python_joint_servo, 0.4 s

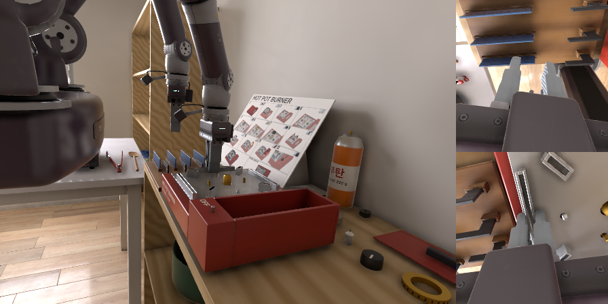R joints -42 49 15 79 -1 38 43, 406 124 71, 0 -2 -100, 0 -100 2, 10. L joints 21 21 12 124 -1 23 -35, 349 301 151, -1 0 -100, -26 -97 0, 30. Torso joints 724. Base. Camera 158 -492 262, 41 88 -22, 91 -41 7
right.servo_j([-0.741, 0.851, 0.263, 1.383, -0.019, 0.655, 0.755])
right.gripper.move(0.010)
left.servo_j([0.365, 0.367, 0.204, 2.171, -0.017, 0.406, -0.608])
left.gripper.move(0.030)
torso.move(0.724)
base.move(0.000, 0.000, 0.000)

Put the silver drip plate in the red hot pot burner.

right.servo_j([-0.739, 0.853, 0.264, 1.383, -0.019, 0.654, 0.752])
right.gripper.move(0.021)
